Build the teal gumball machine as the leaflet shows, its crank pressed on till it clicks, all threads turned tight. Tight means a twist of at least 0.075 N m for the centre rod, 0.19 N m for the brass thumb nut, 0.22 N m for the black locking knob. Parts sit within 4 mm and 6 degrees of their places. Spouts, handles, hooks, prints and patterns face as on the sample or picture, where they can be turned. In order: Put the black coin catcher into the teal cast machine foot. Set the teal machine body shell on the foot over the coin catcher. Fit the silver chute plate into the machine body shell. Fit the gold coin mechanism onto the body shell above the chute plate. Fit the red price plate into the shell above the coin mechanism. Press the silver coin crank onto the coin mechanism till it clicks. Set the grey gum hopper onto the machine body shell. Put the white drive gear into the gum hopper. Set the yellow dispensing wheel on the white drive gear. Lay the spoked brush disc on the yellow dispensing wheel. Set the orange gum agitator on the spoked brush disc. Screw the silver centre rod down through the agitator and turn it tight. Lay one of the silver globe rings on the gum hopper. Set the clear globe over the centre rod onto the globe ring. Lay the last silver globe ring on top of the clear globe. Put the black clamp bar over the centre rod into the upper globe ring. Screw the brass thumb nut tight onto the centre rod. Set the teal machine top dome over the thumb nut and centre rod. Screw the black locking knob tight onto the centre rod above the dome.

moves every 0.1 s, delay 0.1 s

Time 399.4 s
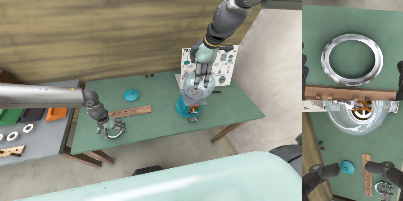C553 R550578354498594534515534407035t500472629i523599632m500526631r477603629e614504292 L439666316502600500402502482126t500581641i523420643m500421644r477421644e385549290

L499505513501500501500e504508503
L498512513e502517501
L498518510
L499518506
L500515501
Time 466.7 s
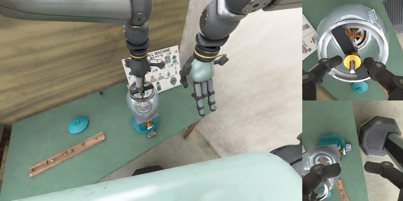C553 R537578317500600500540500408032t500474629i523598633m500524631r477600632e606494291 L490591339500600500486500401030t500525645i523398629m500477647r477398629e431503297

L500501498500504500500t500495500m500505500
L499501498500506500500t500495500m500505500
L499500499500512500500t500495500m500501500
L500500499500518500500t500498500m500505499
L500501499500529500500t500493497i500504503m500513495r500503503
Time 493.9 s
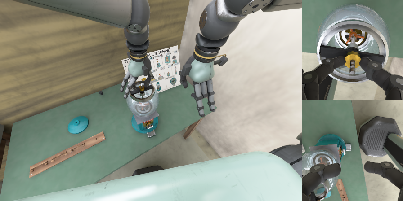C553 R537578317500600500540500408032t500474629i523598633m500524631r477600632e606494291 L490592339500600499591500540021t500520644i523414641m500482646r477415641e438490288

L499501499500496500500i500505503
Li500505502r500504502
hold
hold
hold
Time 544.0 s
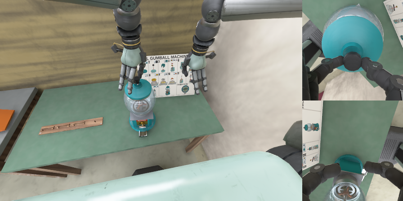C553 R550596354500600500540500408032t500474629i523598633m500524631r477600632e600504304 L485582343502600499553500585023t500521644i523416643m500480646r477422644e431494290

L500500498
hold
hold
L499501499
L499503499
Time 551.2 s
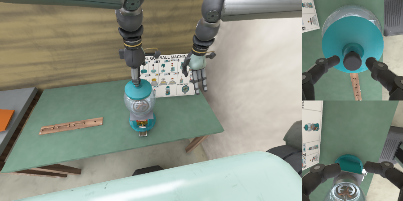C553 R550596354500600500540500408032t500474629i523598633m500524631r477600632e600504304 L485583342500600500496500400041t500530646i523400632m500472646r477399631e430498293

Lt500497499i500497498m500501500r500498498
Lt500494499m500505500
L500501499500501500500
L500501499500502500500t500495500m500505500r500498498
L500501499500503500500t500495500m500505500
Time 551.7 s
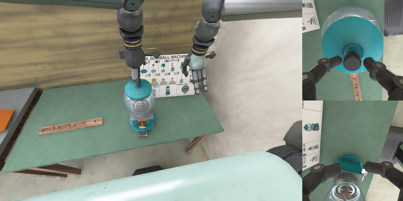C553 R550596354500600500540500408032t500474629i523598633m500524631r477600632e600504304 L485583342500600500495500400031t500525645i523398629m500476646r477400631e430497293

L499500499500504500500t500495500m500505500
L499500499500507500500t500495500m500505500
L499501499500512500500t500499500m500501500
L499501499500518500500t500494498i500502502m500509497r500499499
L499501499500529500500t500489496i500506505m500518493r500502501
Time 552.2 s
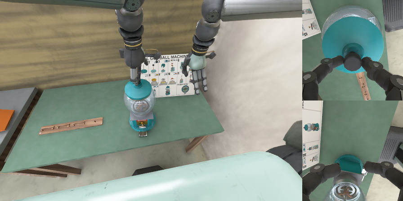C553 R550596354500600500540500408032t500474629i523598633m500524631r477600632e600504304 L485583342500600499476500403025t500522645i523398629m500479647r477400632e431497292

L500501499500539500500t500485494m500523490r500505504
L499500498500544500500i500506505m500521491r500506505
L499500499500545499500t500485494i500506505m500522491r500505503
L499500499500545499500i500506505r500503502
L499500499500545500500t500485495i500507505r500503502
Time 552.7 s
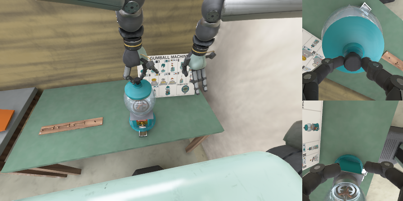C553 R550596354500600500540500408032t500474629i523598633m500524631r477600632e600504304 L485583342500600500413500451023t500521644i523406636m500481646r477410639e432493289

L499500499500545500500r500506503
L500500499500546500500
L500501499500545500500i500503502r500504502
L499500499500545499500i500503502r500505503
L500500499500545499500r500506503
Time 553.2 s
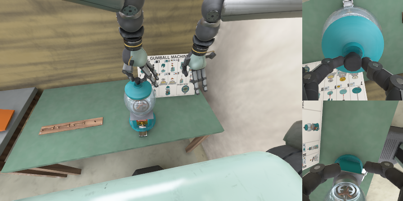C553 R550596354500600500540500408032t500474629i523598633m500524631r477600632e600504304 L485583342500600500406500535023t500521645i523412641m500481646r477416642e435488286

L500501500500545500500
L500501499500544500500
L500501499500545500500
L500501499500545500500
L500501499500545499500
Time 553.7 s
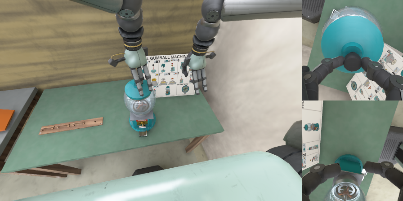C553 R550596354500600500540500408032t500474629i523598633m500524631r477600632e600504304 L485583342500600500465500594023t500521645i523414642m500481646r477421645e439484282

L500501499499546499500
L500501499499546500500
L500501498500544500500
L500501498500544500500
L500501498500545500500
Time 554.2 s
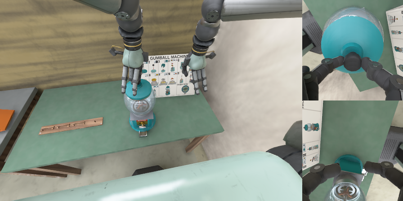C553 R550596354500600500540500408032t500474629i523598633m500524631r477600632e600504304 L485583342500600500549500587023t500521645i523414642m500481646r477421645e444481278

L500501498500545499500
L500501498499545499500
L500501498499545500500
L500501498500545500500
L499501497500546500500
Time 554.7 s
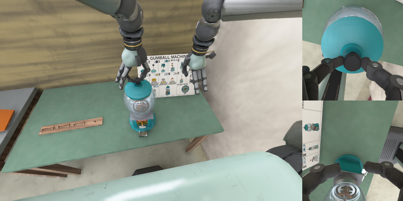C553 R550596354500600500540500408032t500474629i523598633m500524631r477600632e600504304 L485583342500600500598500519023t500521645i523414642m500481646r477421645e450479274

L499501497500545500500
L499501498499545500500
L499501498499545499500
L499501498500545499500
L498501498500545500500
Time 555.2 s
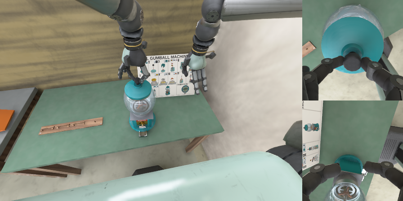C553 R550596354500600500540500408032t500474629i523598633m500524631r477600632e600504304 L486583342500600500578500438023t500521645i523414642m500481646r477421645e453478272

L498501498500545500500
L498501498500545500500
L498501498500545500500
L498501498500535500500
L498501498500516500500
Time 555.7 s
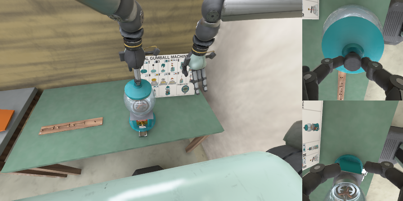C553 R549596354500600500540500408032t500474629i523598633m500524631r477600632e600504304 L486583342500600500510500400023t500521645i523414642m500480646r477421645e453478272

hold
hold
L498501499500497500500t500489496m500517494r500501500e492503505
L498501499500494500500t500496499m500506499e489503507
L497501499500490500500t500501500m500499500r500499500
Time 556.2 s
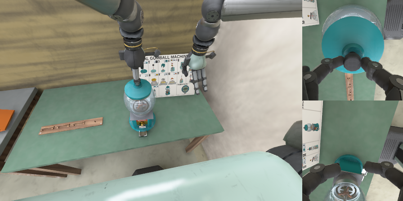C553 R549596354500600500540500408032t500474629i523598633m500524631r477600632e600504304 L485583342500600500509500400023t500521645i523414642m500480646r477422645e451478273

L496501499500486500500r500499500
L497501499500478500500t500501500e489504507
L498501499500469500500t500501500m500499500e483508512
L499501499500459500500t500503500m500497500e478511516
L500501499500451500500t500507500i500495496m500494500r500492496e479513517
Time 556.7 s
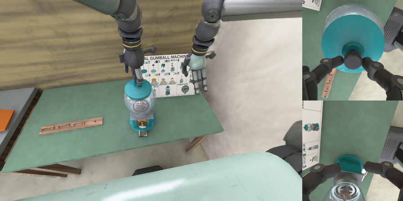C553 R550596354500600500540500408032t500474629i523598633m500524631r477600632e600504304 L485583342500600499556499417028t500524645i523414642m500478646r477421645e443481278

L500500499501447501500t500508500i500491494r500486492
L500500499501446501500i500487491m500496500r500486492
L501500499500447500500t500503500i500489492r500488492
L500501499500447500500r500490493
L500501499500446501500t500499500i500496497
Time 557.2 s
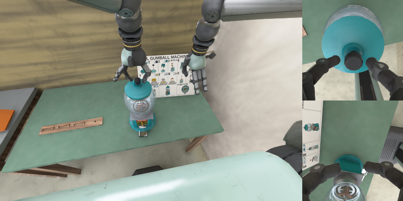C553 R550596354500600500540500408032t500474629i523598633m500524631r477600632e600504304 L485583342500600500600500505041t500531645i523401633m500472647r477404635e436487285

L500500499500447501500i500496497r500494495
L500500499501446500500
L500501498501446500500r500496496
L499501498500446501500r500498498e496510507
L499500499500447501500
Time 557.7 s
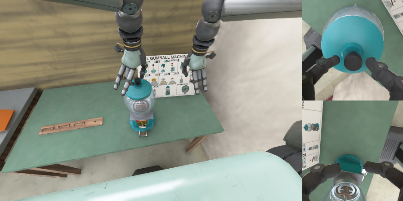C553 R550596354500600500540500408032t500474629i523598633m500524631r477600632e600504304 L485583342500600500546500589040t500530645i523398630m500472647r477399631e432493290

L500501499500447500500r500497497e497508506
L500501499500446500500e498504504
L500501499500445500500e500503503
L500500499501446501500e501500500
L500500499501446501500e501501500
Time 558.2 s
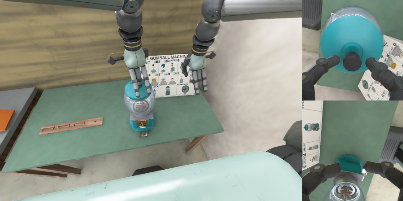C553 R550596354500600500540500408032t500474629i523598633m500524631r477600632e600504304 L485583342500600500448500585040t500530645i523398629m500472647r477400631e431496291

L500500498500446500500e500502501
L499501498500446500500e500500500
L499500499500446500500e501499500
L500500499500446500500e500501501
L500501499501447500500e500500500
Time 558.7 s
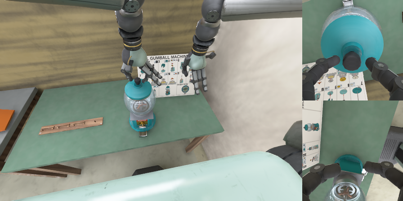C553 R550596354500600500540500408032t500474629i523598633m500524631r477600632e600504304 L485583342500600499400500498040t500530645i523398629m500472647r477400631e431496292

L499501499501446500500e500500500
L499500498500445500500e500500500
L499500498500446500500e501500500
L500500499500446500500e500501501
L500501499500446500500
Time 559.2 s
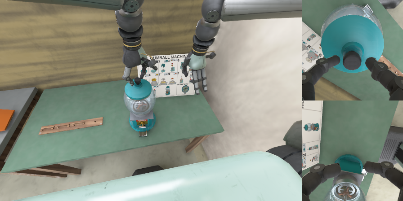C553 R550596354500600500540500408032t500474629i523598633m500524631r477600632e600504304 L485583342500600499449500414040t500530645i523398629m500472647r477400631e431496291

L500501499501449500500e499503502
L499501499501468501500
L499500498500489500500
hold
hold
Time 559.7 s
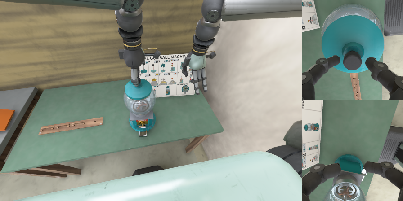C553 R550596354500600500540500408032t500474629i523598633m500524631r477600632e600504304 L485583342500600500496500400040t500530645i523398629m500472647r477400631e430497292

Lt500498500m500502500r500498498
L501500499t500495500m500505500
L502500499500501500500t500495500
L501501499500502500500t500495500m500505500
L500501499500503500500t500495500m500505500r500497497
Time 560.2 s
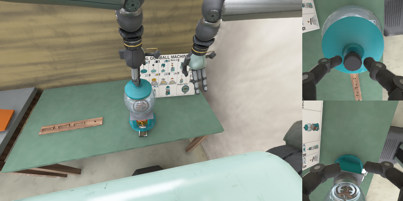C553 R550596354500600500540500408032t500474629i523598633m500524631r477600632e600504304 L485583342500600499495499400031t500526645i523398629m500477647r477401632e430497292

L499500499500504500500t500495500m500505500
L499500499500507500500t500495500m500505500
L500501499500512500500t500499500m500501500
L500501499500518500500t500494498i500502502m500509497r500498498
L499501499500529500500t500488495i500506505m500518493r500501501
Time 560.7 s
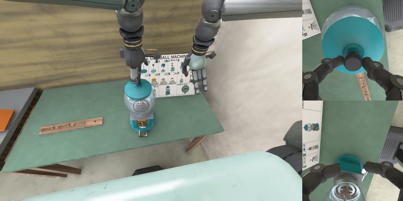C553 R550596354500600500540500408032t500474629i523598633m500524631r477600632e600504304 L485583342500600499476499403025t500523645i523398629m500480647r477401633e431496292

L499501499500540500500t500484494m500522491r500504503
L499500499500545500500i500506505r500506504
L499500499500545499500t500484494i500506505m500522491r500506505
L499500499500544499500i500506505r500507504
L499500499500546500500i500507505r500507504
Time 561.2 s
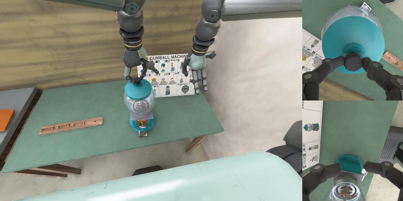C553 R550596354500600500540500408032t500474629i523598633m500524631r477600632e600504304 L485583342500600499413500451023t500522645i523406637m500481646r477409638e433492289

L499500500500545500500r500507504
L499500500500545500500r500507504
L499500500500545499500i500502501r500507504
L499500500500546499500i500502501r500506503
L499500500500545500500i500503502
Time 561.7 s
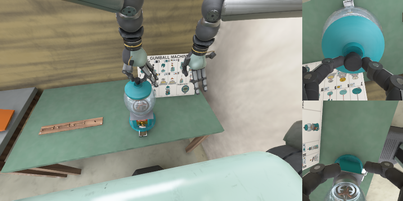C553 R550596354500600500540500408032t500474629i523598633m500524631r477600632e600504304 L485583342500600499406501535023t500521645i523412641m500481646r477419644e436488285

L500501500500544500500t500485495i500504502r500503501
L500501500500546500500
L500500500500545499500
L500500500500544499500i500502501
L500501500500546500500i500503501
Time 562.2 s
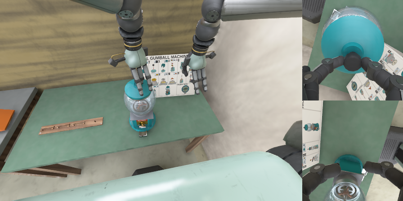C553 R550596354500600500540500408032t500474629i523598633m500524631r477600632e600504304 L485583342500600499466501594023t500521645i523417643m500481646r477422645e440484281

L500501499501545500500
L500501499500545499500
L500501499500545499500t500486495i500503501
L500501499500546500500
L500501499500546500500
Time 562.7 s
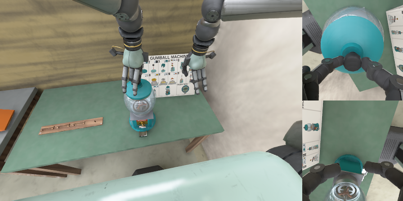C553 R550596354500600500540500408032t500474629i523598633m500524631r477600632e600504304 L485583342500600500549500587023t500521645i523421644m500481646r477422645e445480277

L500501499500546500500
L499501499500545499500
L499501499500544499500
L499501499500544500500
L499501499500545500500
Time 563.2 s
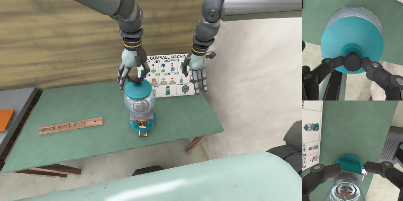C553 R550596354500600500540500408032t500474629i523598633m500524631r477600632e600504304 L485583342500600500598500520023t500521645i523422645m500481646r477422645e451478273

L499501498499546500500
L499501498499544500500
L499501499500545499500
L499501498500545499500
L499501498500545500500
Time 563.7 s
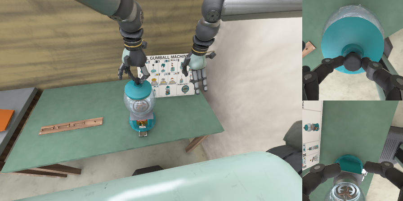C553 R550596354500600500540500408032t500474629i523598633m500524631r477600632e600504304 L485583342500600500578500437023t500521645i523422645m500481646r477422645e453478272

L499501499500544500500
L498501499500546499500
L498501499500545499500
L498501499500534500500
L498501499500516500500
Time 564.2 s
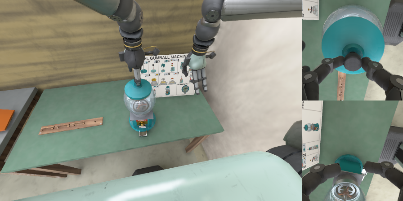C553 R549596354500600500540500408032t500474629i523598633m500524631r477600632e600504304 L485583342500600500510500401023t500521645i523422645m500481646r477422645e453478272

hold
hold
L498501499500497500500t500489496m500518493e495502505
L498501499500495501500t500496499m500506498e492503506
L498501499500491500500t500501500m500499500
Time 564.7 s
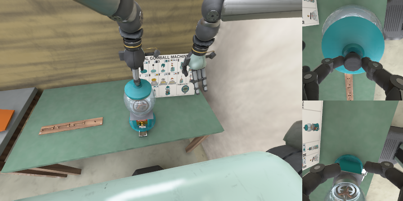C553 R549596354500600500540500408032t500474629i523598633m500524631r477600632e600504304 L485584342500600500509500400023t500521645i523422645m500481646r477422645e451478274

L497501499500486500500
L497501499500478500500t500501500m500499500e490504507
L499501499500469500500e483507512
L500501499500459500500t500503500m500497500e479511516
L500500499500451501500t500507500i500492496m500493500r500492496e480513516
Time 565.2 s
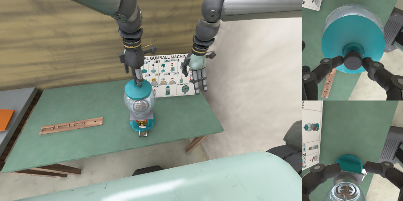C553 R550596354500600500540500408032t500474629i523598633m500524631r477600632e600504304 L485584342500600500556499417028t500524645i523422645m500478647r477422645e443481278

L500500499501448501500t500508500i500486493r500484491
L500500499501446501500i500486492r500483490
L500500498500446500500t500502500i500487491r500485490
L500501498500446500500i500489492r500489492
L500501499501446500500i500490493
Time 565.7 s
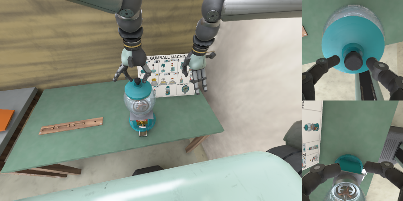C553 R550596354500600500540500408032t500474629i523598633m500524631r477600632e600504304 L485584342500600499600500505041t500531645i523404634m500472647r477402633e436488285

L500501499501446501500r500496496
L500500499500445501500i500498498r500498498
L500500499500445500500i500498498
L500501499500447500500e495509507
L499501499500446500500
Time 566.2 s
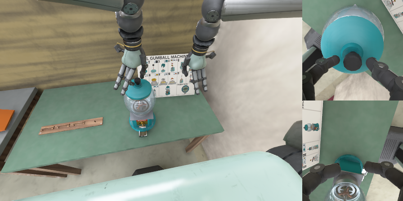C553 R550596354500600500540500408032t500474629i523598633m500524631r477600632e600504304 L485584342500600500547500588041t500531645i523400631m500472647r477398629e432494290

L500501498500445501500e497508506
L500500499501445501500i500497497e499504503
L500500499501446501500e500502502
L500500499500447500500e500500500
L499501499500446500500e500501500
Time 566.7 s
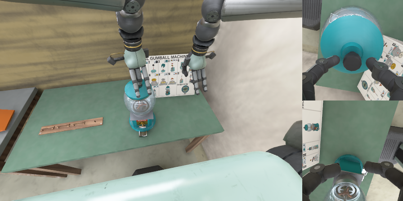C553 R550596354500600500540500408032t500474629i523598633m500524631r477600632e600504304 L485584342500600500448500585041t500531645i523399631m500472647r477397629e431496292

L499501499500446500500e500502501
L500500499500446500500e500500500
L500500498501447500500e501499500
L500501498501446501500e500501501
L499500499500446500500e501500500
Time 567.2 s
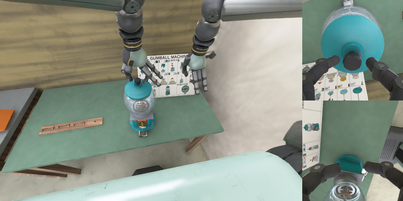C553 R550596354500600500540500408032t500474629i523598633m500524631r477600632e600504304 L485584342500600500400500499041t500531645i523400631m500472647r477397629e431496292

L499500499500446500500e500500500
L499501499500445500500e500500500
L500501499501447500500e500499499
L500500498501446500500e500501501
L500500498500446500500
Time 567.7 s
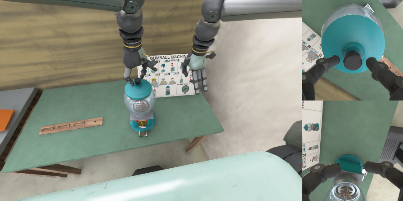C553 R550596354500600500540500408032t500474629i523598633m500524631r477600632e600504304 L485584342500600500450500413041t500531645i523400631m500472647r477397629e431496292

L499501499500450500500e499503502
L499501499500469500500
L500500498500489500500
hold
hold
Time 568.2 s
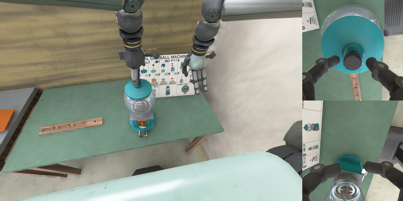C553 R550596354500600500540500408032t500474629i523598633m500524631r477600632e600504304 L485584342500600499496499400041t500531645i523400631m500472647r477397629e430497292

Lt500498500i500498498m500502500
L500500500t500495500m500505500
L500500500501501500500t500495500
L500501499501502500500t500494500m500505500
L500501498500503500500t500494500m500505500
L500500499500504500500t500495500m500505500
